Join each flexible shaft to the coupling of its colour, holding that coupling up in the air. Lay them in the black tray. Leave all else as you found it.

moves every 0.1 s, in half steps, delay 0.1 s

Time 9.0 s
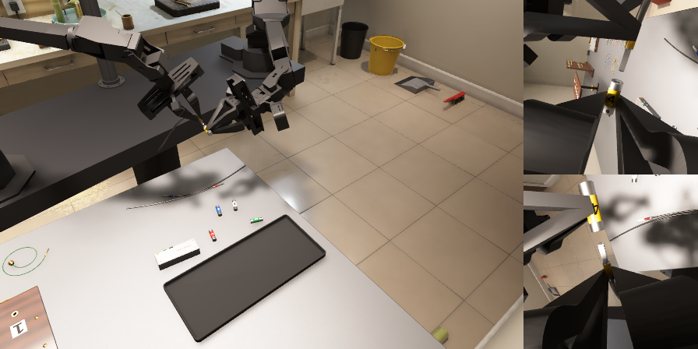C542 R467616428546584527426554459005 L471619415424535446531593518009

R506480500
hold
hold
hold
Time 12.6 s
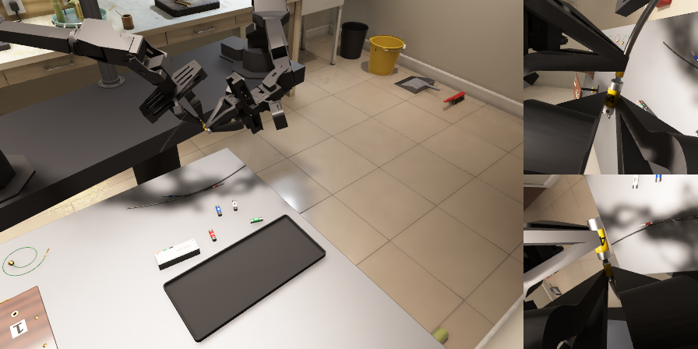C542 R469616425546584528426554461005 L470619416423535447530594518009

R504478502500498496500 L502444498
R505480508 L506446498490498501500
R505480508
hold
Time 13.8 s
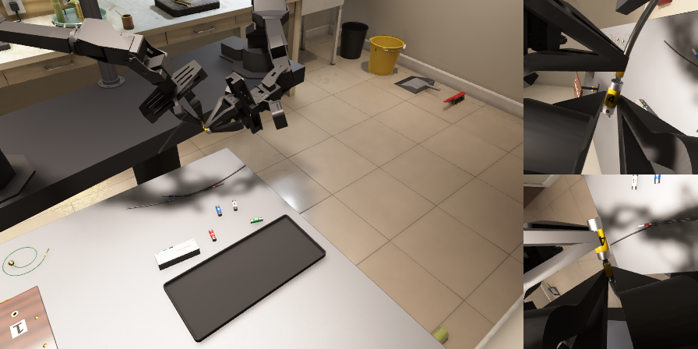C542 R468616425546584528426553460005 L470619416424535446530594518023

R506478500 L498444502490500501500
L500444504
L509440507
L523436512
L544430521496500500500
R508478497502502496500 L562428530504496500500
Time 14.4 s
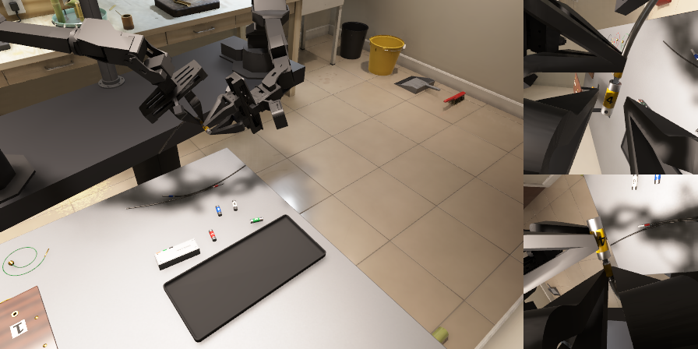C542 R469616425546584528426553460005 L471619417423535446531593518024

R511482487502510498500 L564438548524490500500
R518486473504520504500 L551452567542484499497
R528490450507540510500 L528466582556480498500
R537490427509556513500 L512476589560478496500
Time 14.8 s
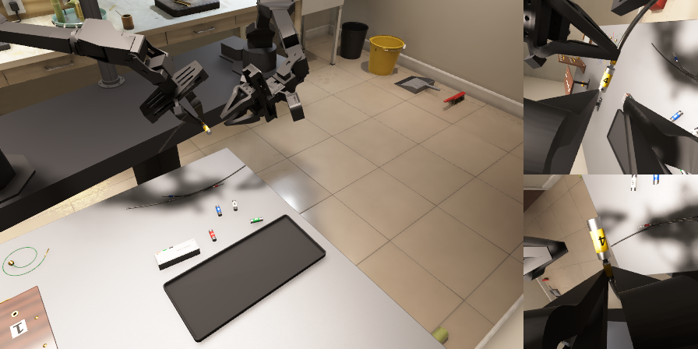C542 R469616424545585527423553463005 L480617423426543448528590534021

R540494411511570513500 L509484592562474494500
R541496403511578513500 L511488593561468490500
R539496401511580511500 L515490597561462488500
R537494401509582509500 L519490601559458484500
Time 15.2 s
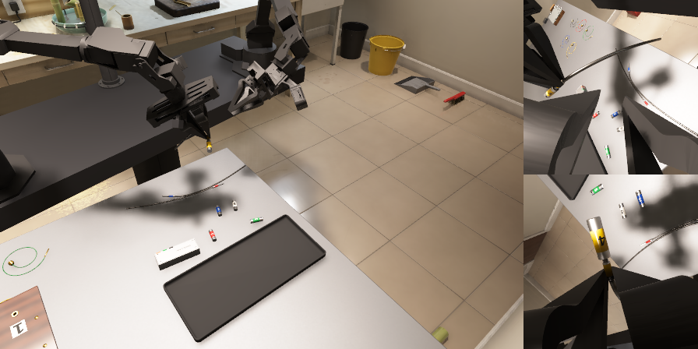C542 R474618412544588516411545498005 L483620437434563459520567571021

R535494401509582507500 L526492604555452482500
R531496398506582506500 L532492606553448478500
R527496396506582502500 L538492608548446476500
R520494394506584498500 L542490609544444475500
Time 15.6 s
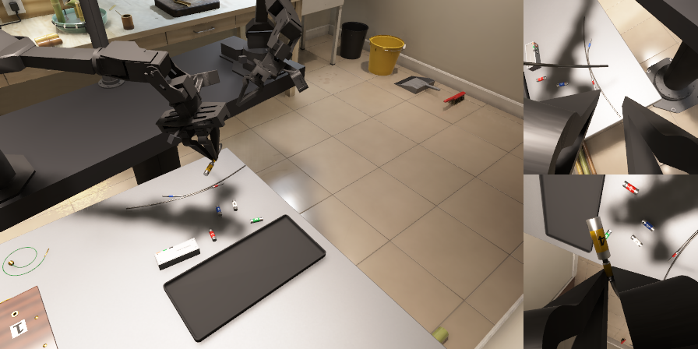C542 R479621396541591501418536544005 L487624453451582471500534594021

R516494395506584496500 L546488605536444473500
R514496395504582494500 L547486599530446474500
R511498395503580492500 L542486583522454474500
R507502397501580490500 L535484568517462479500
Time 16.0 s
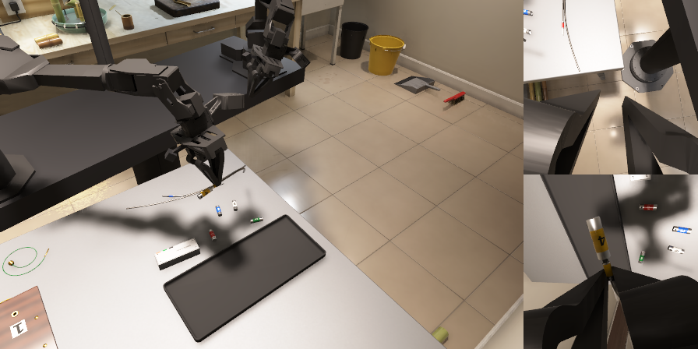C542 R482624380537592486449532579005 L495627470471594481470510595021

R503508402501578488500 L526482550509472483500
R498522410499570490500 L517480535503482488500
R495544432500550494500 L509480519499490492500
R495562452500530498500
